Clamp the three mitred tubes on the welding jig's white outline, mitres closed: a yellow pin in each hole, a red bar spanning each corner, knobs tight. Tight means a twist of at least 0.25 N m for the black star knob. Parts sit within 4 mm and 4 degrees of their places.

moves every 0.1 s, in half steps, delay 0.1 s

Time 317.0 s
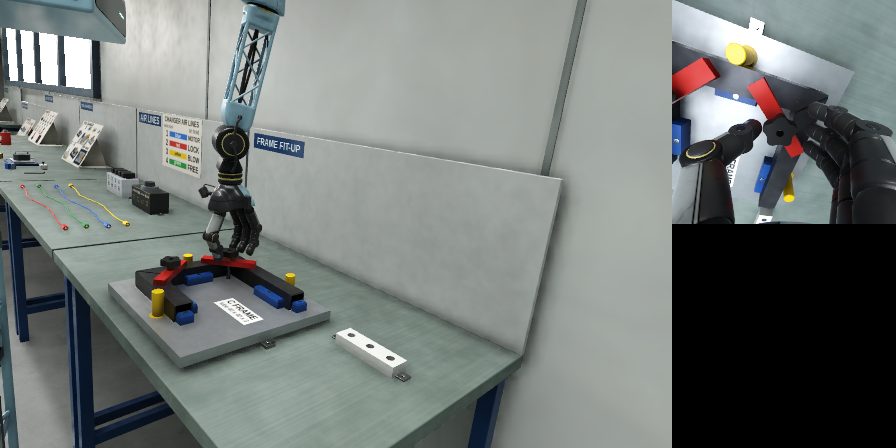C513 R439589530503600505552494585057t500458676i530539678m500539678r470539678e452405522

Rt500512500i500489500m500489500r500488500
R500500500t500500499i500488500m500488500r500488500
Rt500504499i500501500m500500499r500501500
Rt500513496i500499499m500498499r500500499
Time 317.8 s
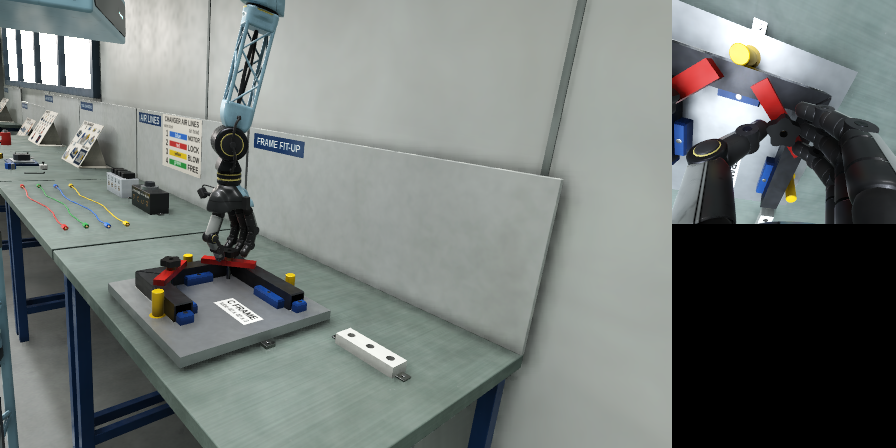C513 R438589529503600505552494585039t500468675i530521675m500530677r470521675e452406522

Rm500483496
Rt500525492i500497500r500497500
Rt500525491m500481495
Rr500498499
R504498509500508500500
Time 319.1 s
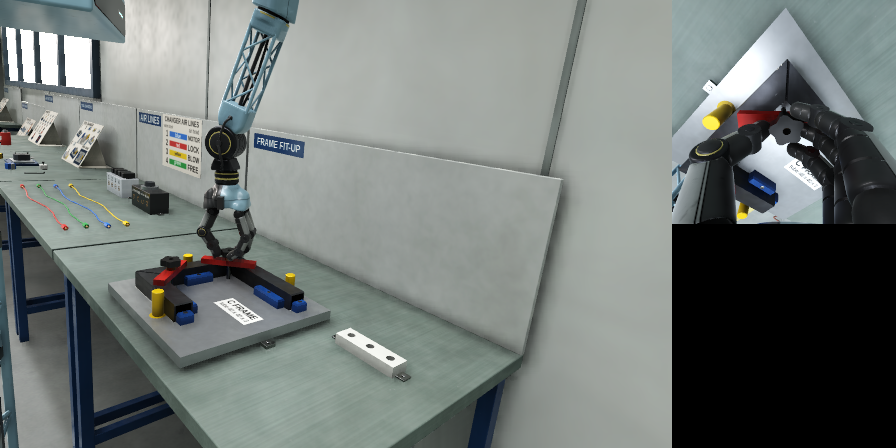C513 R438590528506600499599494489035t500471675i530516674m500529678r470516674e464410515

Re506496494
Rm500484496
hold
R511496508t500512496m500492498
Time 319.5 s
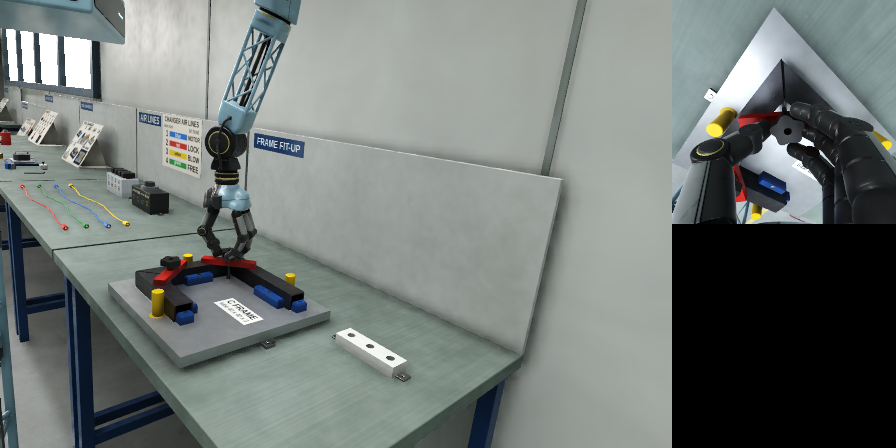C513 R438590528505600498599494484035t500472675i530516674m500530678r470516674e465410513

R510496507t500501500m500500501
R508494506t500499500i500501500m500501500r500501500
R506494506
R503494504t500501499i500502500m500501499r500502500
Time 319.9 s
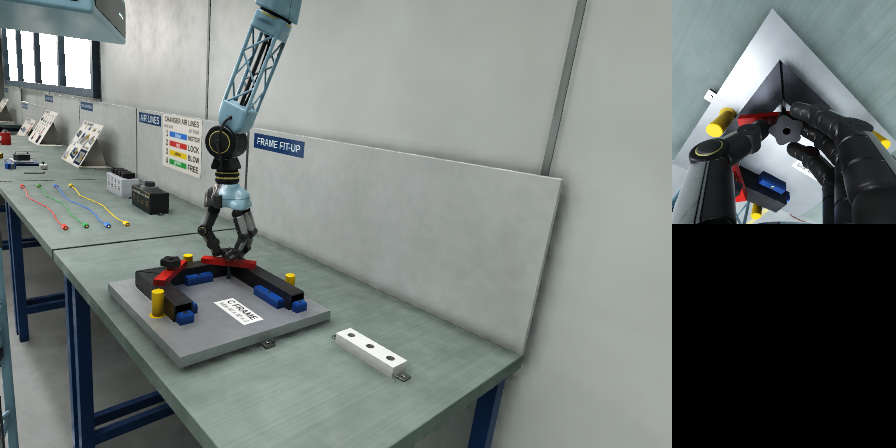C513 R438589528506600498598494483040t500468676i530516674m500531678r470516674e465410513

R500494500t500501499i500502500m500502500r500502500
Rt500498499i500506501m500505500r500506501
Rt500492499i500516502m500508500r500516502
Rt500488500i500519503m500509500r500519503
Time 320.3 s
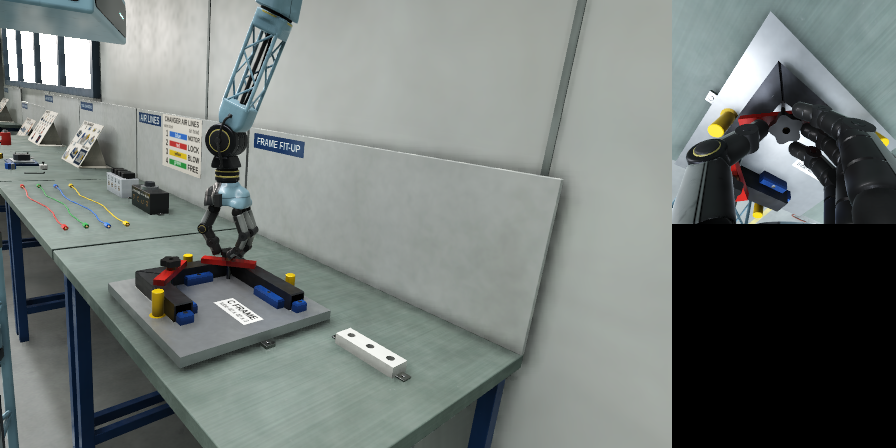C513 R438588529506600499598494482044t500467675i530520675m500534678r470520675e466409513

Rm500506500r500516503
Rt500496501i500509502m500502500
R498496499m500499500r500504501
R500476500r500502500
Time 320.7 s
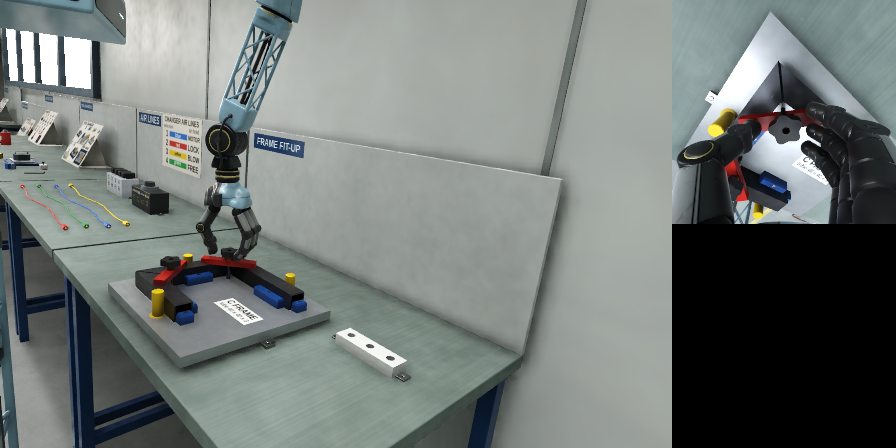C513 R438588529506600499598494482060t500457675i530538678m500541678r470537678e466409513

R500452500
R500420500i500501500r500501500
R499400493
R501388480
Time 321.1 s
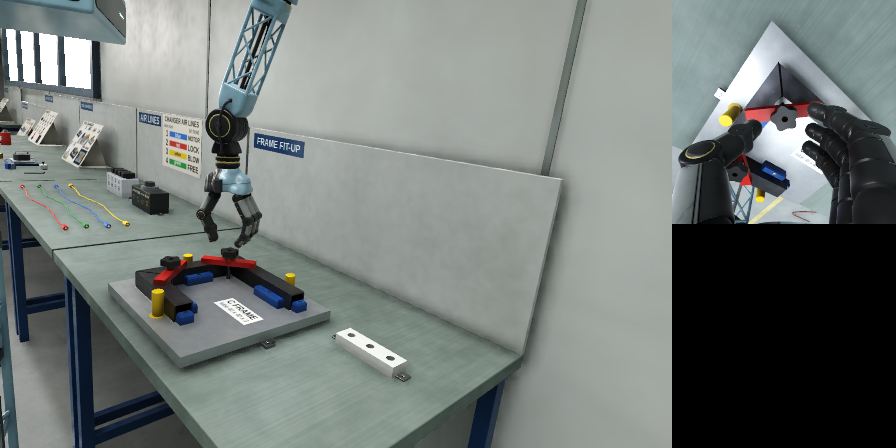C513 R438577529506600499598494482059t500458676i530539678m500540678r470539678e464400512

R502388462
R503394447
R504406441
R503428447
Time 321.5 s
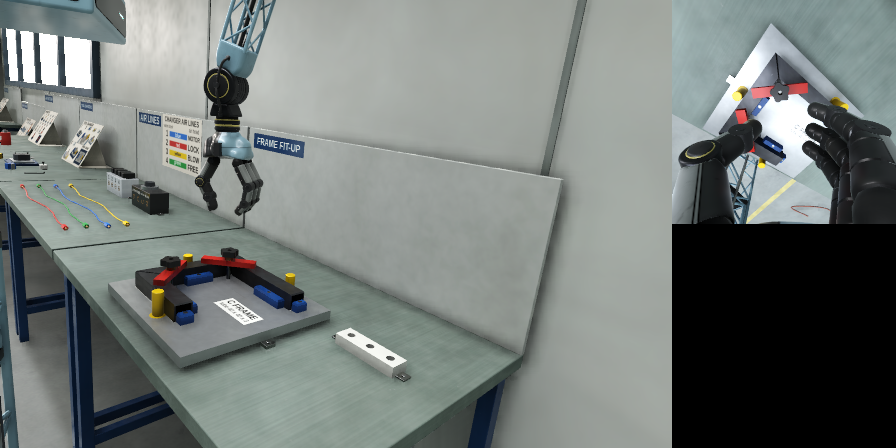C513 R438555521506600499598494482059t500458676i530539678m500540678r470539678e461377504

R503448461
R501474478
hold
hold
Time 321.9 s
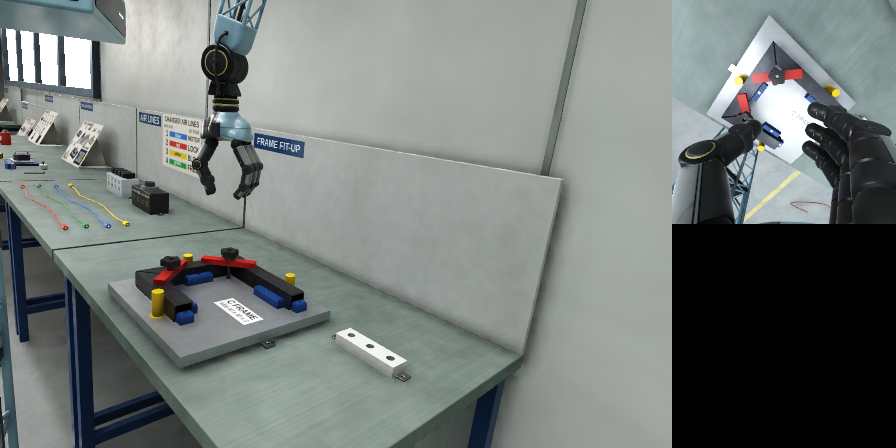C513 R439546515506600499598494482059t500458676i530539678m500540678r470539678e459365497

R500500500
hold
hold
hold
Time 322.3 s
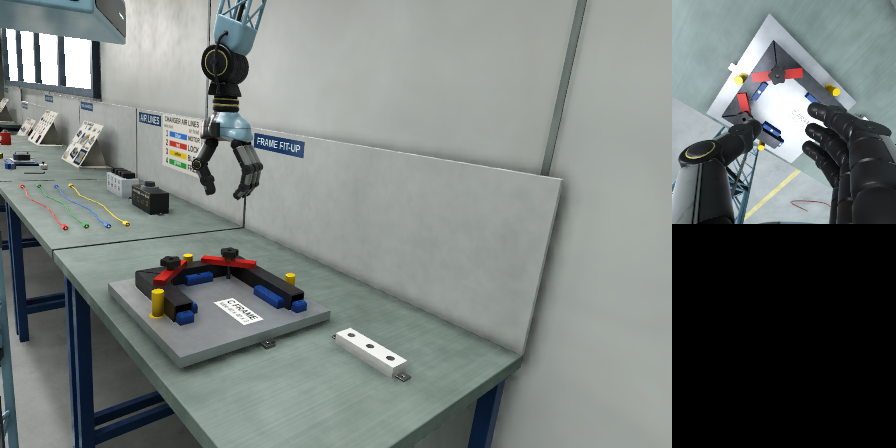C513 R439546514506600499598494482059t500458676i530539678m500540678r470539678e459365498

hold
hold
hold
hold
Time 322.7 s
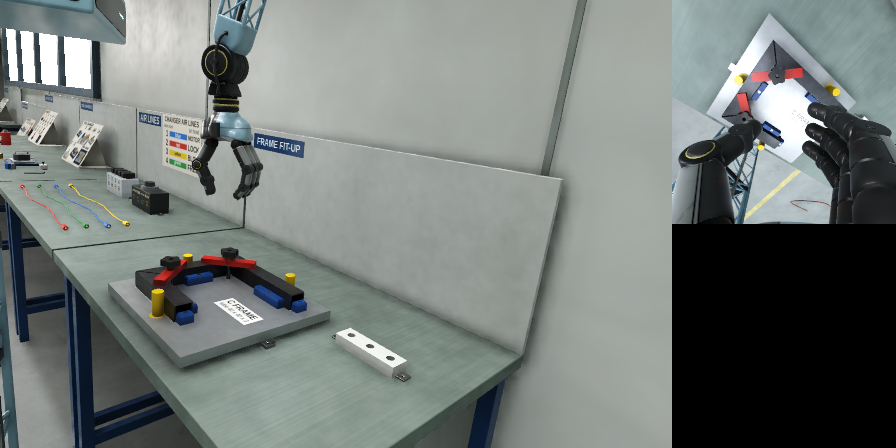C513 R439546514506600499598494482059t500458676i530539678m500540678r470539678e459365498

hold
hold
hold
hold
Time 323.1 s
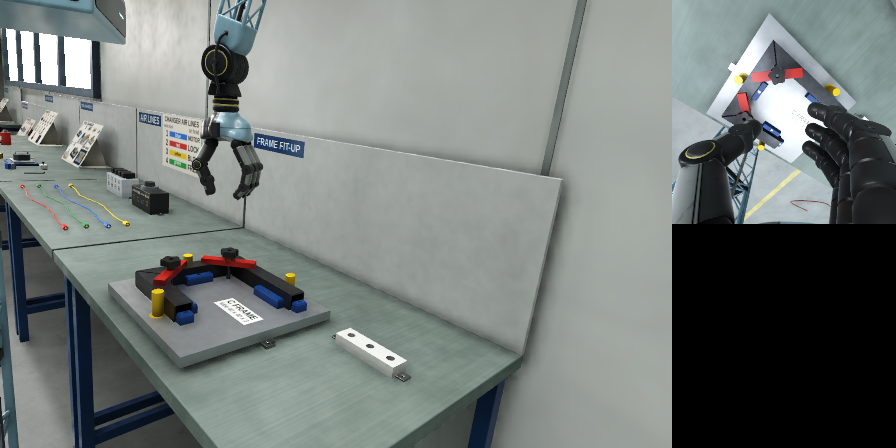C513 R439546514506600499598494482059t500458676i530539678m500540678r470539678e459365498

done
